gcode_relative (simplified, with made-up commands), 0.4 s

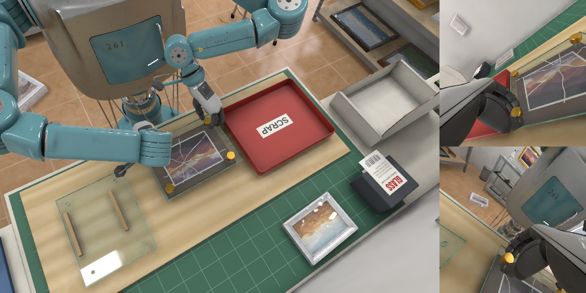R 402 -87 64, 0 1 -100, -99 14 0, 21, tips 17 29 124, 25 64 126, 7 65 126. L 399 101 64, 0 0 -100, -92 -39 0, 21, tips 15 -29 124, 24 -64 126, 6 -65 125. Base. Camera 770 -130 768, -35 28 -89, 51 86 6

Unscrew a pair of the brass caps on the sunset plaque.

T1 G91 G1 X-0.8 Y-0.4 Z0.5 A-0.2 B0.0 C-44.1 S34.6
T1 M100 (thumb) -0.7 -5.8 -0.1
T1 M100 (index) -0.6 9.9 0.2
T1 M100 (middle) 0.1 7.9 0.1
T2 G91 G1 X0.9 Y0.1 Z0.6 A-0.4 B0.4 C-43.4 S34.0
T2 M100 (thumb) 0.2 7.0 0.1
T2 M100 (index) 0.0 -6.6 0.0
T2 M100 (middle) 0.0 -6.9 0.2
